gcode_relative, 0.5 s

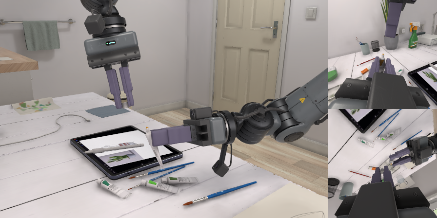R 473 -91 208, 6 29 -95, -65 73 18, 12. L 453 -31 140, 77 -64 -4, -62 -73 -30, 20. Base. Camera 902 287 363, -80 -53 -29, -56 83 0

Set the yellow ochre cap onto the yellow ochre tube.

T1 G91 G1 X-5.4 Y31.9 Z-10.0 A0.3 B-5.6 C17.5 S8.8
T2 G91 G1 X8.0 Y1.4 Z4.8 A-1.0 B-5.1 C-2.8 S18.2
